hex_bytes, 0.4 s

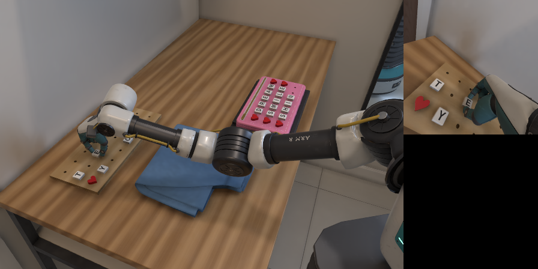R -307 678 716, -1 100 0, -93 -1 38, 10, tips 15 29 124, 15 64 125, 7 44 63, -10 42 57, -22 41 51. Base. Camera 710, 0 65 76, 100 0 0

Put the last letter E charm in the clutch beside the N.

72F7B860D80580375CFFF8008008008008008008008097F2800800800800800800800800800
